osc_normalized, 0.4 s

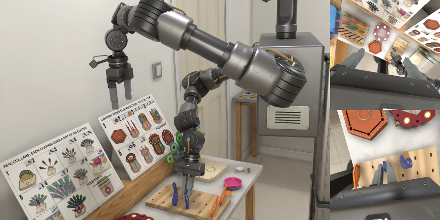R 401 -8 839, 9 34 -94, 97 -25 0, 11. L 584 113 1245, 0 0 -100, 0 -100 0, 110. Base. Camera 100 1225 1571, 27 -92 -29, -96 -27 -6

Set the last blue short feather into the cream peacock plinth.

[-0.003, -0.003, -0.001, 0.000, 0.000, 0.000, 1.00, 0.000, 0.000, 0.000, 0.000, 0.000, 0.000, -1.00, 0.000, 0.000, 0.000]
